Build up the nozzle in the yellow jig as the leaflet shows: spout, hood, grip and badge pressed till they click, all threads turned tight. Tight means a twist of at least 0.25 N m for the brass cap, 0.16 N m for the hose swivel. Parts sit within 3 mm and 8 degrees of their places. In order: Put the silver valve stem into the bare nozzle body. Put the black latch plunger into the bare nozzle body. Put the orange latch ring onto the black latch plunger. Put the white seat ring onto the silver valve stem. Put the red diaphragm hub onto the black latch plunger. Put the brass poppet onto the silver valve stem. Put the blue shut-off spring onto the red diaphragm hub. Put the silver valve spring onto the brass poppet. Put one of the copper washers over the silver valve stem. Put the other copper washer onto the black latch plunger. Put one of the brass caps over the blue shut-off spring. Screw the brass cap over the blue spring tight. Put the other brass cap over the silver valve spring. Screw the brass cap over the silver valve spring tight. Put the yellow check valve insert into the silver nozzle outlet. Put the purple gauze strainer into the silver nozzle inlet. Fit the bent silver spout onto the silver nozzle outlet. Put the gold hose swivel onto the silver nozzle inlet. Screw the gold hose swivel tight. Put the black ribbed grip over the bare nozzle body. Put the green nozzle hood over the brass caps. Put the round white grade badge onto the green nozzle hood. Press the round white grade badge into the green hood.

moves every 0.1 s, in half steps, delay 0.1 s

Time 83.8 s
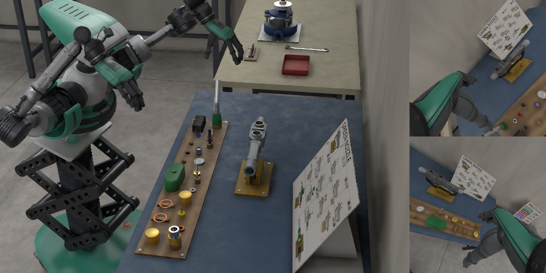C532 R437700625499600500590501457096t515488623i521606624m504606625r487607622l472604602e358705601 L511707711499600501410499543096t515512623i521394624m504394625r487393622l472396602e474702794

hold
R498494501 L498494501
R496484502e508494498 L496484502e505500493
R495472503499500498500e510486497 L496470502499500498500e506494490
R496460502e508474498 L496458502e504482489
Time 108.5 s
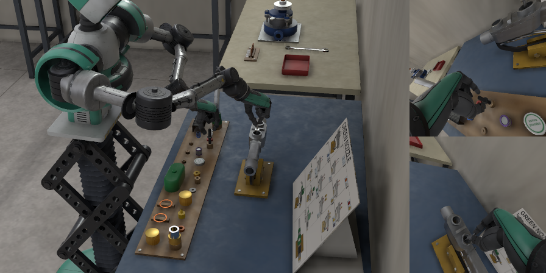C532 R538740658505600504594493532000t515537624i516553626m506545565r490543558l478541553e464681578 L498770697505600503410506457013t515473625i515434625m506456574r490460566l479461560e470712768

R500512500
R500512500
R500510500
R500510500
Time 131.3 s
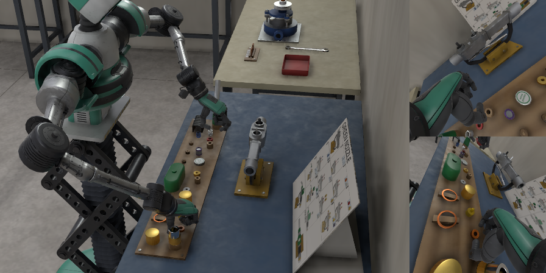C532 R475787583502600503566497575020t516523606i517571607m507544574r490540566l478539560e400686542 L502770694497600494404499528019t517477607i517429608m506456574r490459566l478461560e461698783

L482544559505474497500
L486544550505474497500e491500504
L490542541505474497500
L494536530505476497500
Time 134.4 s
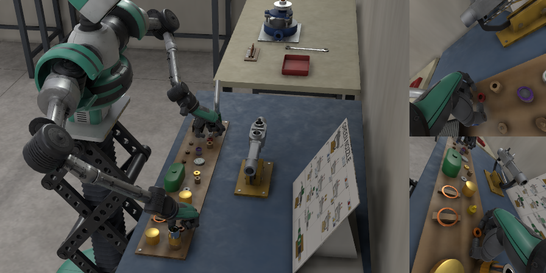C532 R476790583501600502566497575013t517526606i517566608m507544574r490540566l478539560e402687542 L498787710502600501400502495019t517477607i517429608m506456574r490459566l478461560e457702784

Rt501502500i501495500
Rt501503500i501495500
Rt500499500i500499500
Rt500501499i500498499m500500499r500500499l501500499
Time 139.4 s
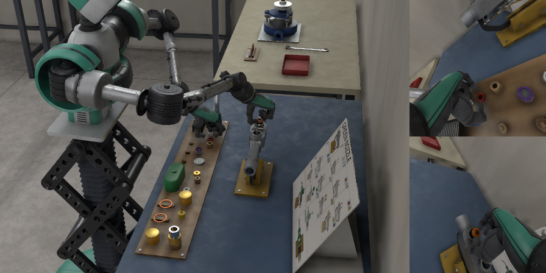C532 R542751673503600503589497545009t517529606i518562608m507544567r490542560l478540554e470686593 L498787710502600501400502495019t517477607i517429608m506456574r490459566l478461560e457702784

R500506500e500496502
hold
hold
hold
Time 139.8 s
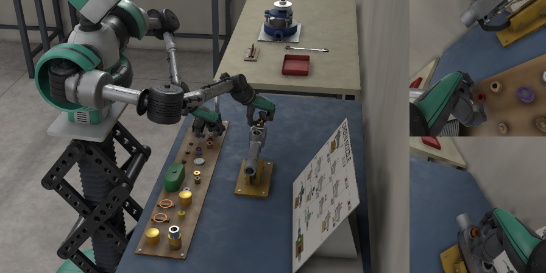C532 R542752673503600503589496545009t517529606i518562608m507544567r490542560l478540554e470686594 L498787710502600501400502495019t517477607i517429608m506456574r490459566l478461560e457702784

hold
Ri500498499
Rt501500500i500499500
Rt500499500i500501500
Rt500498500i500502500
Rt499497500i499503500
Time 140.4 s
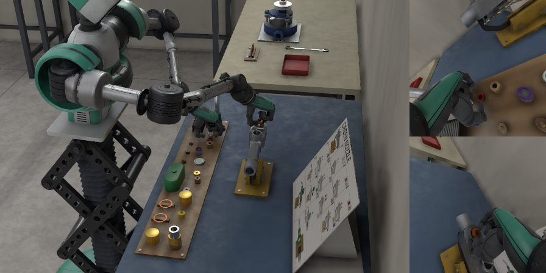C532 R541752673503600503589496545010t517528606i518563608m507544567r490542560l478540554e470686593 L498787710502600501400502495019t517477607i517429608m506456574r490459566l478461560e457702784

R500500500t499496501i499503500
Rt499492501i499509500m500500503r500500502l500500502
Rt500492501i499509499m500500505r500500503
Rt500493500i499506500m500500505l500500503
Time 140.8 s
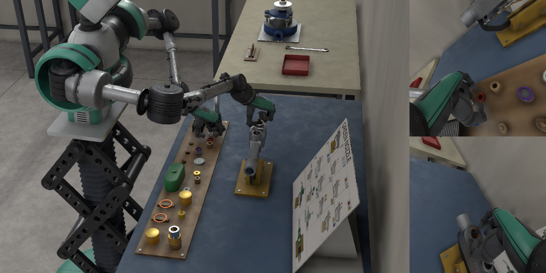C532 R541752673503600502589497545021t516521607i517571608m507543570r490542561l478540555e470686593 L498787710502600501400502495019t517477607i517429608m506456574r490459566l478461560e457702784

Rt500500499i500501500m500500504r500500502
R500488500502500502500t500504499i500498500r500500502
R498470498l500500501
R490458490505498503500r500500502
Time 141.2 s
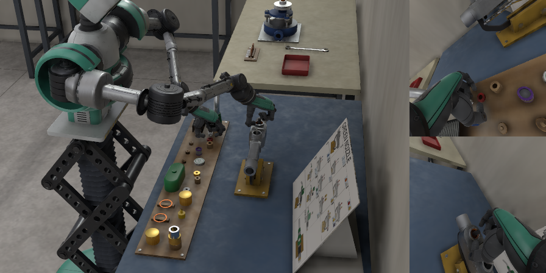C532 R541751673502600503589497545021t516521606i517572608m507543574r490542563l478540557e470686593 L498787710502600501400502495019t517477607i517429608m506456574r490459566l478461560e457702784

R474456475507494505500r500499501l501500501
R452474455509492506500r500499501
R429500437510494508500r500499501e456496409
R413526426510494508500l500499501e445506405
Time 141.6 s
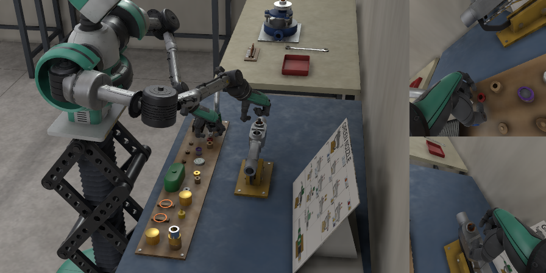C532 R534744667499600509588497548019t516523606i517571608m507543574r490541565l479540558e467683584 L498787710502600501400502495019t517477607i517429608m506456574r490459566l478461560e457702784

R406544424508494507500e435516407
R405554426505494505500e429522417
R405564430505496505500e425524424
R406566434505496505500
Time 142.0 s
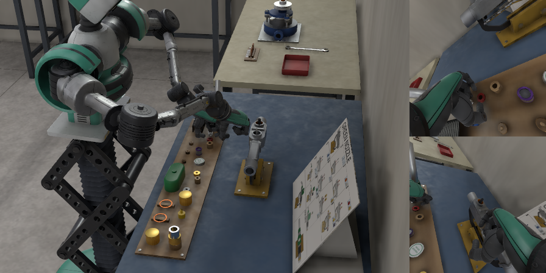C532 R515753652495599513586497551019t516523606i517571608m507543574r490540566l478539559e454685566 L498787710502600501400502495019t517477607i517429608m506456574r490459566l478461560e457702784

R407568438506496507500
R413566445
R420564451503498504500
R428558460503496504500
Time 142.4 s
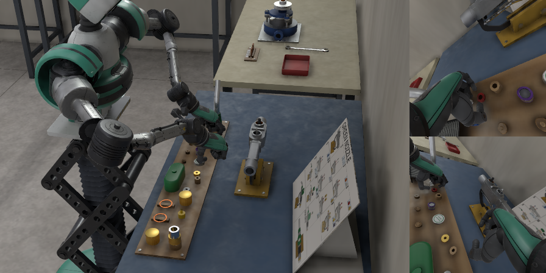C532 R496767640492598517585498552019t516523606i517571608m507543574r490540566l478539559e437690553 L498787710502600501400502495019t517477607i517429608m506456574r490459566l478461560e457702784

R434554467503496504500
R443550473503498504500
R451548480503498504500
R462542486
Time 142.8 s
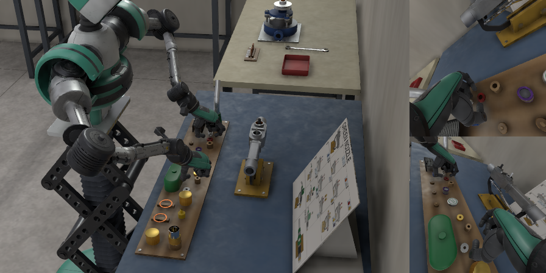C532 R482779634489598519584498554019t516523606i517571608m507543574r490540566l478539559e424695548 L498787710502600501400502495019t517477607i517429608m506456574r490459566l478461560e457702784

R472538492502498502500
R483532495
R493526497
R498516500
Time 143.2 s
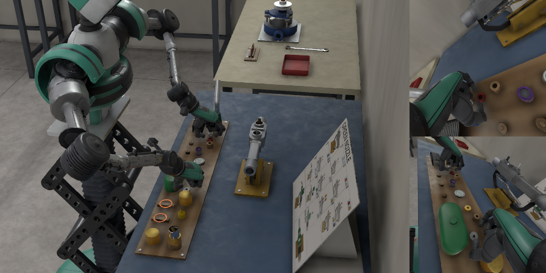C532 R478785632488597520584498555019t516523606i517571608m507543574r490540566l478539559e422697548 L498787710502600501400502495019t517477607i517429608m506456574r490459566l478461560e457702784

R500506500
hold
R500500500
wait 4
R500502502
R498504502500500502500
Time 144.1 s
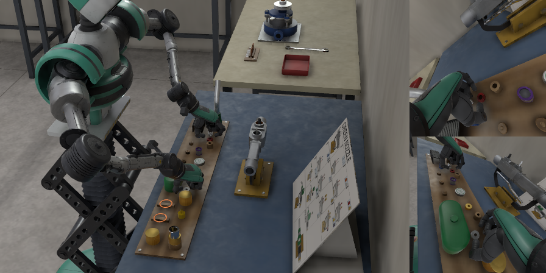C532 R478787632488597520584498555019t516523606i517571608m507543574r490540566l478539559e422698548 L498787710502600501400502495019t517477607i517429608m506456574r490459566l478461560e457702784

R498508502
R498514502
R500516500
R500512500
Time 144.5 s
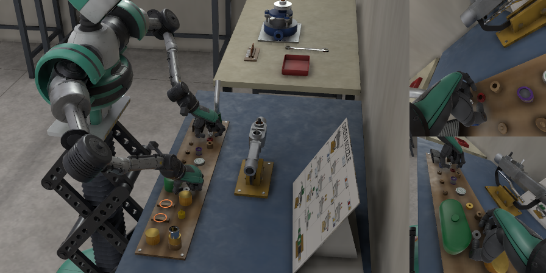C532 R478788633488597520584499555019t516523606i517571608m507543574r490540566l478539559e423699549 L498787710502600501400502495019t517477607i517429608m506456574r490459566l478461560e457702784

R500508500
R500506500
hold
R500504500
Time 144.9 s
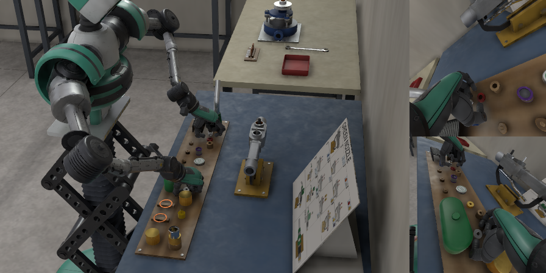C532 R478790633488597520584499555019t516523605i517571607m507543574r490540566l478539559e423700549 L497787710502600501400502495019t517477607i517429608m506456574r490459566l478461560e457702784

Rt501499501
hold
Rt501499502
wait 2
R500500500t501505501i501495501
R500498500i501495500
R500498500i501495500
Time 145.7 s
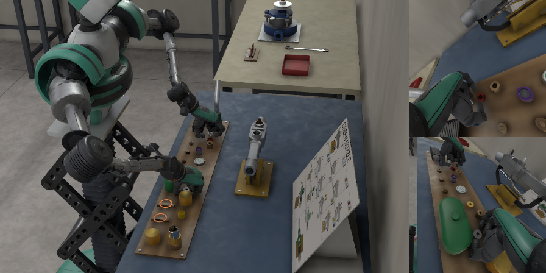C532 R478790633487597520583499555019t517523607i517570608m507543574r490540566l478539559e424700549 L498787710502600501400502495019t517477607i517429608m506456574r490459566l478461560e457702784

R500498500i500495500
Ri500495500
Rt500502499i501495500
Rt500503499i501495500
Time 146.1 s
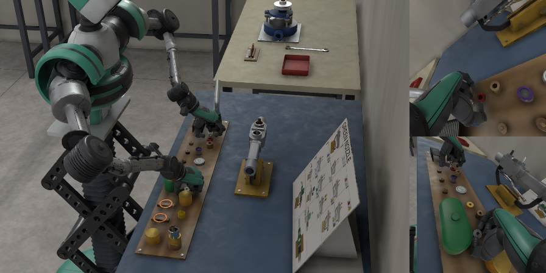C532 R478789633488597520584499555011t518528607i518563608m507543574r490540566l478539559e423700549 L498787710502600501400502495019t517477607i517429608m506456574r490459566l478461560e457702784

Rt499500499i500499499
Rt500502499i500497498m500500499r500500499l501500499
Rt500503498m500500497r500500497l501500497
Rt501504498i501496498
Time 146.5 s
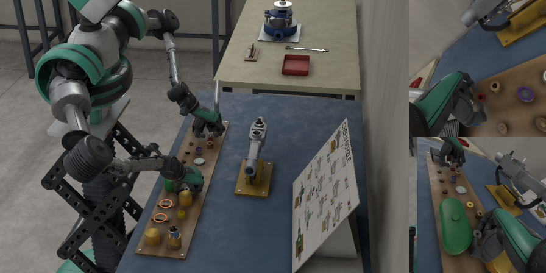C532 R478789633488597520584499555010t517528607i518562608m507543574r490540565l479539559e423700549 L498787710502600501400502495019t517477607i517429608m506456574r490459566l478461560e457702784

Rt500502499i501497499m500500497r500500497
R500498500m500500497r500500497l500501498
R500496500r500501498
R500494500
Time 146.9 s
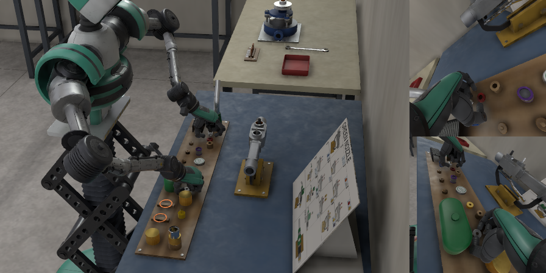C532 R478789633488597520584499555009t518529607i518562608m507544569r490540561l479540555e423699549 L498787710502600501400502495019t517477607i517429608m506456574r490459566l478461560e457702784

R500494500
hold
hold
R500498500
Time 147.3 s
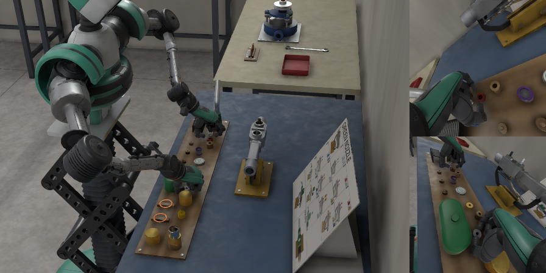C532 R478788633488597520584499555009t518529607i518562608m507543568r490541561l479540555e423699549 L498787710502600501400502495019t517477607i517429608m506456574r490459566l478461560e457702784

hold
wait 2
R504484501
R513468503
R530450506500502500500
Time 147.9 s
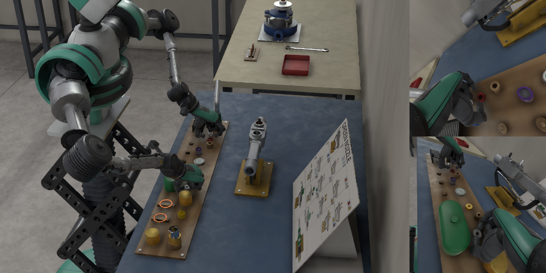C532 R479786633488597520584499555009t518529607i518562608m507543568r490541561l479540555e423698549 L498787710502600501400502495019t517477607i517429608m506456574r490459566l478461560e457702784

R550440512
R571428518500504500500
R587420523
R592416528500504500500
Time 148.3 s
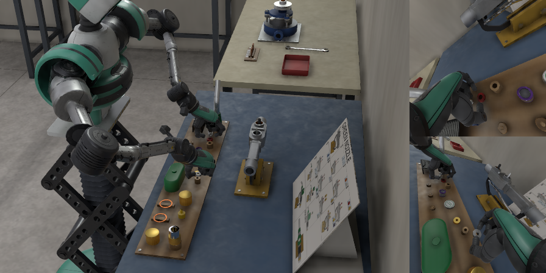C532 R490773636488597521585499553009t518529607i518562608m507543568r490541561l479540555e428694549 L498787710502600501400502495019t517477607i517429608m506456574r490459566l478461560e457702784

R594416531500504498500e565462529
R593422535500504498500e567466537
R592426538500504498500
R584436540500504500500
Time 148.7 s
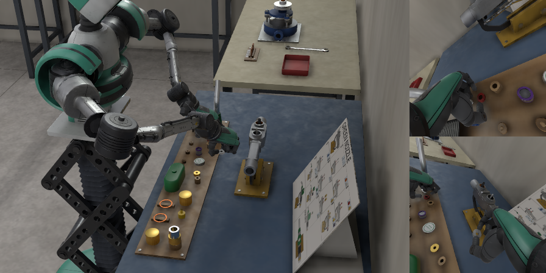C532 R510757642489597520586499551009t518529607i518562608m507543568r490541561l479540555e441687555 L498787710502600501400502495019t517477607i517429608m506456574r490459566l478461560e457702784

R578444541500504500500
R572454540500506498500
R565462537
R555472535500504498500
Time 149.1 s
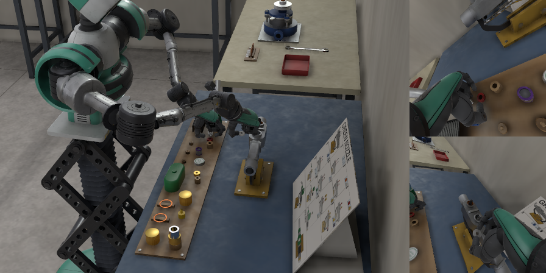C532 R526746650490597520588499548009t518529607i518562608m507543568r490541561l479540555e453683565 L498787710502600501400502495019t517477607i517429608m506456574r490459566l478461560e457702784

R548480533500504500500
R541490530500504500500e529494539
R532500526500504498500e524496534
R520508516500504498500
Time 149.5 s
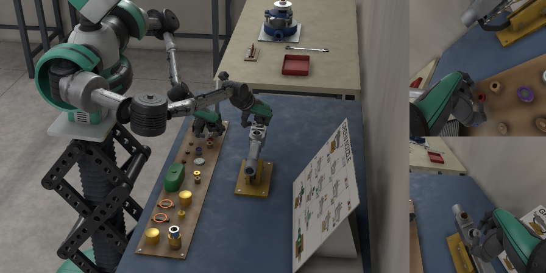C532 R536743658490597520589499546009t518529607i518562608m507543568r490541561l479540555e462682575 L498787710502600501400502495019t517477607i517429608m506456574r490459566l478461560e457702784

R510512508
hold
R500502500
hold
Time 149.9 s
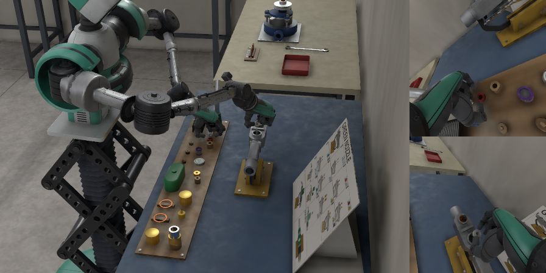C532 R538745659491597521589499545009t518529607i518562608m507543568r490541561l479540555e463683577 L498787710502600501400502495019t517477607i517429608m506456574r490459566l478461560e457702784

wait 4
R500502498
R500506498502502500500
R500508498
R500510500502500500500
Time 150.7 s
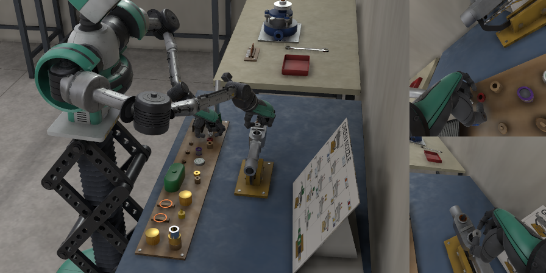C532 R538745658491597521590499544009t518529607i518562608m507543568r490541561l479540555e462683577 L498787710502600501400502495019t517477607i517429608m506456574r490459566l478461560e457702784

R500510500
R500510500
R500510500
R500510500
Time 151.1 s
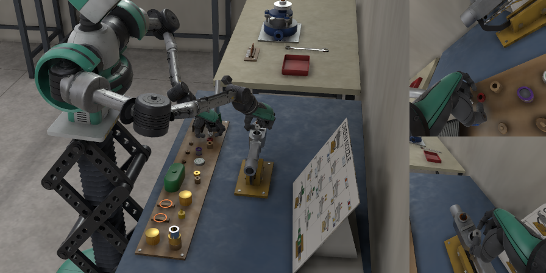C532 R538748658491597522590498544009t518529607i518562608m507543568r490541561l479540555e462685577 L498787710502600501400502495019t517477607i517429608m506456574r490459566l478461560e457702784

R500510500
R500510500
R498510500
R498510500
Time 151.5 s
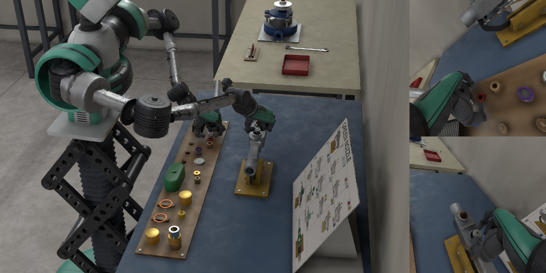C532 R538750658491597522590498544009t518529607i518562608m507543568r490541561l479540555e462686577 L498787710502600501400502495019t517477607i517429608m506456574r490459566l478461560e457702784

R500510500
R500508500
R500506500
hold
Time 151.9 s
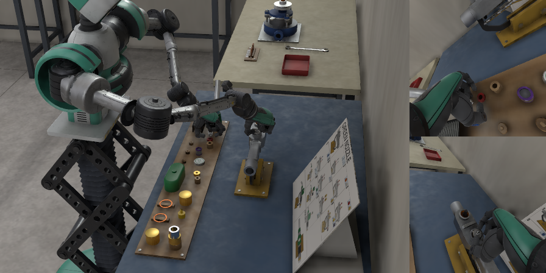C532 R538752658491597522590498544009t518529607i518562608m507543568r490541561l479540555e462687577 L498787710502600501400502495019t517477607i517429608m506456574r490459566l478461560e457702784

hold
hold
L500502500
L498506498500498500500
L498512498
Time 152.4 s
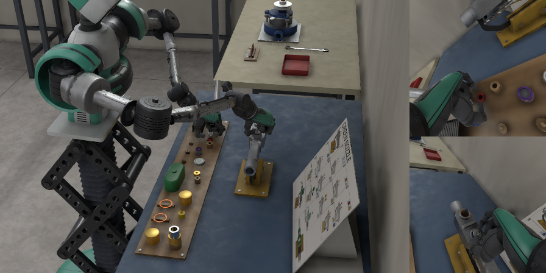C532 R538752659491597522590498544009t518529607i518562608m507543568r490541561l479540555e462687577 L498787710502600501400502495019t517477607i517429608m506456574r490459566l478461560e457702784

L500514500
L500514500
L500512500
L500508500
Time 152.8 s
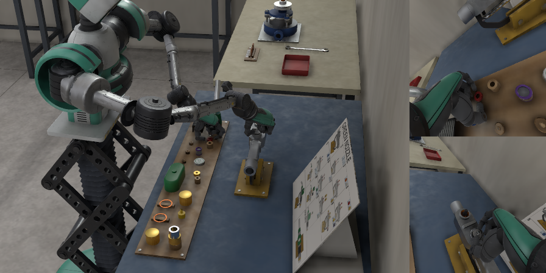C532 R538752658491597522590498544009t518529607i518562608m507543568r490541561l479540555e462687577 L497790710502600501400502494019t517477606i517429608m506456574r490459566l478461560e457704783

hold
hold
L500502502
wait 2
L500500500t500498500i500502500
Lt500495500i500505500
hold
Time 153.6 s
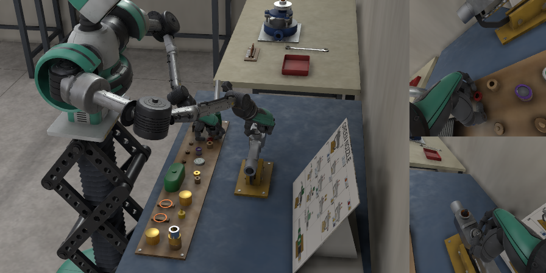C532 R538752658491597522590498544009t518529607i518562608m507543568r490541561l479540555e462687577 L497790709501600501400502494018t517476606i517430607m506456574r490459566l478461560e457704783

Li501505500
Li501505500
Lt501499500i501505500
Lt500498500i500505500
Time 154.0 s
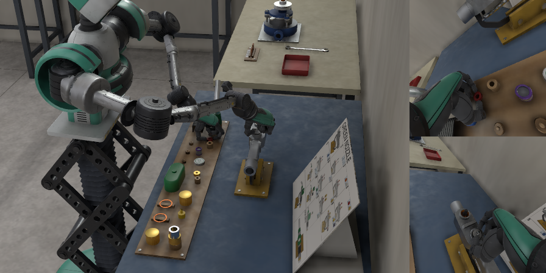C532 R538752658491597522590498544009t518529607i518562608m507543568r490541561l479540555e462687577 L497790709502600501400502494011t517472606i518436608m506457574r490459566l478461560e457704783

Lt500501500i500501500
Lt500498499i500502499m500500497r500500498l501500498
Lt500497498i500503498r500500497
L500500500t501495498i501505498m500500497l501500497
Lm500500497r500500497l501500497
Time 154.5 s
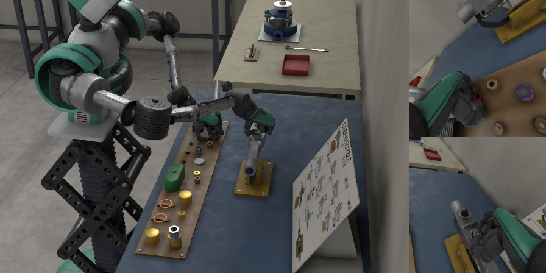C532 R538752658491597522590498544009t518529607i518562608m507543568r490541561l479540555e462687577 L497790709502600501400502494009t517471606i518437607m506456571r490460564l479461558e457704783

L500498500t500496499m500500497r500500497
L500496500m500500497l501500498
L500494500m500500497r500500497l500500498
L500494500
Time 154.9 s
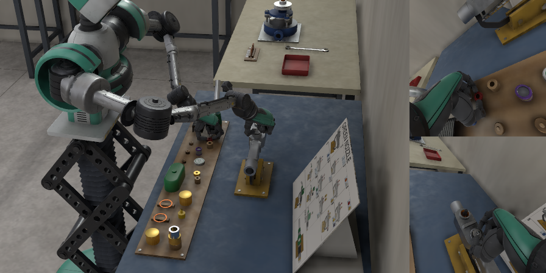C532 R538752658491597522590498544009t518529607i518562608m507543568r490541561l479540555e462687577 L497790709502600501400502494008t518470606i518437608m506456568r490460561l479461555e457704783

Lm500500497r500499497l500500498
L500498500
Lm500500497r500499498l500499498
hold
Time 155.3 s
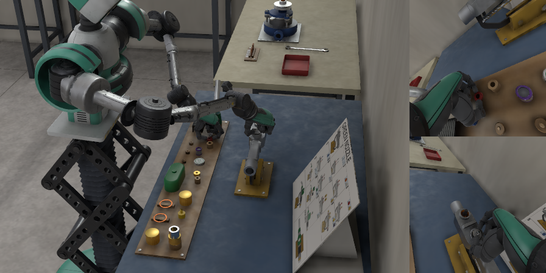C532 R538752658491597522590498544009t518529607i518562608m507543568r490541561l479540555e462687577 L497789709502600501400502494008t517470606i518437608m506456565r490459558l479461553e457703783

hold
Rt500501500i500498499 L500496500t500497498m500499499r500499499l500499499
Rt500499500i500499500
Ri500501500
Rt500498500i500502500 L500496498r500499499l500499500
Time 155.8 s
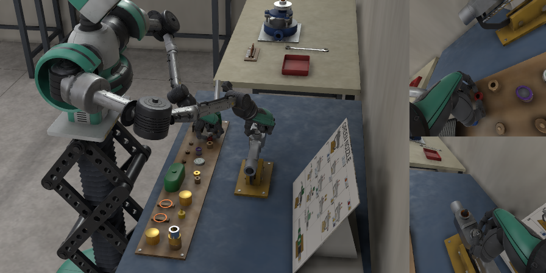C532 R538752658491597522590498544009t518529607i518562608m507543568r490541561l479540555e462687577 L497789710502600501400502494009t517470606i518437608m506456563r490458557l478459551e457703783

Rt499496500i499506500m500500501r500500501l500500501 L504484497500504500500
R500496500t499493500i499508500m500500503r500500502l500500502 L507470494500506500500
R498484500500496498500t499493500m500500504r500499503 L519452486500510500500
R495472503497492496500t499497500m500500504r500499503l500500502 L533438475500512500500
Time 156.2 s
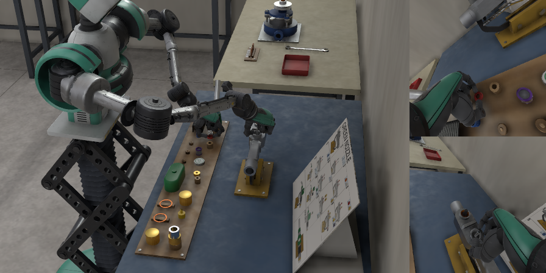C532 R538752659491597522590498544018t517523607i517569608m507543570r491541562l479540556e462687577 L498785709501600501400501497009t517470606i518437608m506455563r490457556l478458551e457701784

R477468509495484495500t499500500l500500502 L547426463500516500500
R456474515492474491500t500502500r500500502e495478487 L558418455500516500500
R429500513490470492500m500500501e487484476 L565414449500516500500
R411526506490472492500l500499501 L567416447500516500500
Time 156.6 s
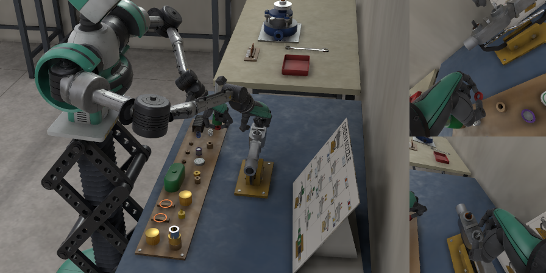C532 R533747660493598518584496554020t517522607i517571608m507543573r491540565l478540558e461684575 L507771702502600501400502507009t517470606i518437608m506455563r490457556l478458551e460699783

R403552498492476493500 L567422449500516498500
R404566492492478493500 L567428449498516498500e544490468
R409574486493482495500 L563438452498516500500e546488464
R417574485495484495500 L560446455500514500500
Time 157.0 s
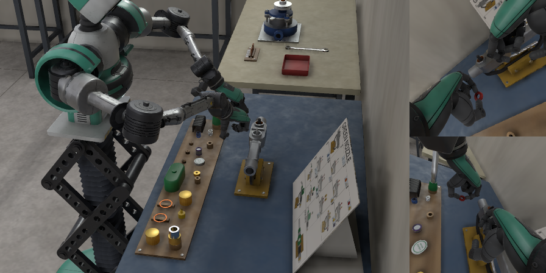C532 R514755660496599510573495569019t517523607i517571608m507543574r491540566l478539559e456686568 L521755691502600500402502518009t517470606i518437608m506455563r490457556l478458551e469698777

R425572485495486497500 L554456458500514500500
R434566485495486497500 L551464461500516498500
R442560486497488496500 L546476464500516498500
R448554486497490496500 L540484469500516498500
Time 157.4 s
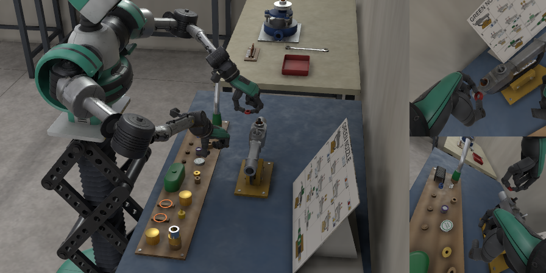C532 R499770657499600507565496576019t517523607i517571608m507543574r491540566l478539559e450693563 L533746682502600500404501529009t517470606i518437608m506455563r490457556l478458551e477696770

R455548489498490498500e484518491 L533494473500516498500
R463542489496490499500 L528502478500516500500
R474538493496492499500 L518510486498514500500
R483534497498494498500 L509512494498510498500
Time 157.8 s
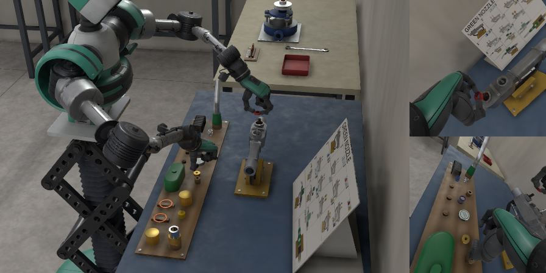C532 R489780654500600504559496581019t517523607i517571608m507543574r491540566l478539559e446698561 L540744676502600500408502540009t517470606i518437608m506455563r490457556l478458551e482697764

R489526498500496498500 L502508500500506498500
R496518499500498498500
R500510500
hold
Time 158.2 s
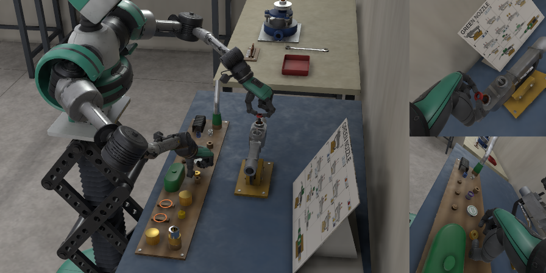C532 R487786654502600503556496583019t517523607i517571608m507543574r491540566l478539559e444701561 L541746675502600499411502545009t517470606i518437608m506455563r490457556l478458551e482697764

R500500500
hold
hold
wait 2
R500502500 L500502498500500502500
